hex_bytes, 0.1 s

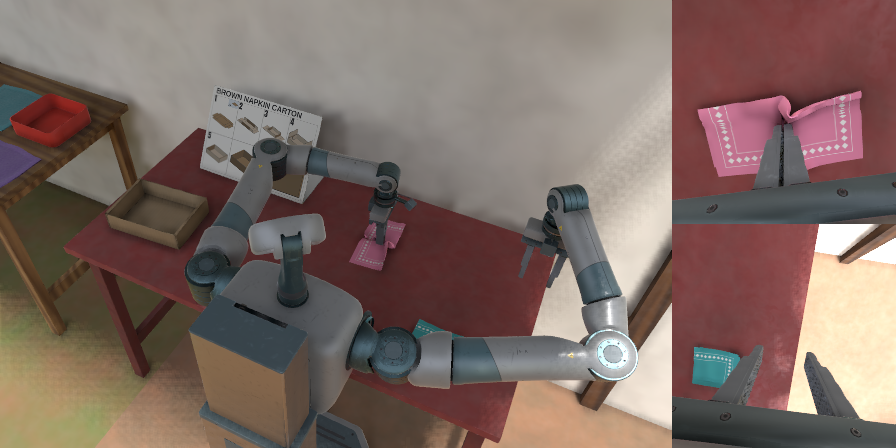R 529 1128 957, -1 100 0, 90 1 -44, 59. L 167 1339 1282, 0 100 0, -39 0 -92, 2. Base. Camera 2158, 1 70 71, 100 -2 0

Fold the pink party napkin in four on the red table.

7FB7FF7FD8008008008A87FA7EF798800800800FFF800800800
